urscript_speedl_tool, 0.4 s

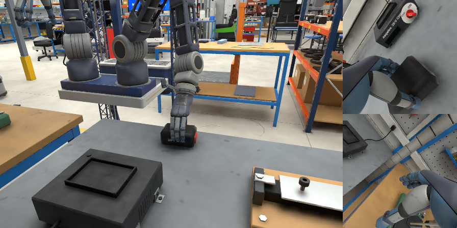R -387 24 728, 0 100 0, -33 0 -95, 81, tips 13 -10 103, 18 89 104, 3 90 105, -11 90 102. L 13 347 631, 0 100 0, 26 0 97, 66, tips 13 1 105, 17 -78 105, 3 -78 105, -11 -78 102. Camera 386, -1 41 91, 100 2 0

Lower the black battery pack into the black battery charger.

speedl(in_tool([0.001, 0.001, 0.000, 0.00, 0.00, 0.00]), a=5) # right
rq_move(0) # right
set_thumb([0.000, 0.000, 0.000]) # right
set_index([0.000, 0.000, 0.000]) # right
set_middle([0.000, 0.000, 0.000]) # right
set_ring([0.000, 0.000, 0.000]) # right
speedl(in_tool([0.005, -0.013, -0.104, 0.00, 0.00, 0.00]), a=5) # left
rq_move(93) # left
set_thumb([-0.002, -0.001, 0.000]) # left
set_index([0.000, 0.000, 0.000]) # left
set_middle([0.000, 0.000, 0.000]) # left
set_ring([0.000, 0.000, 0.000]) # left
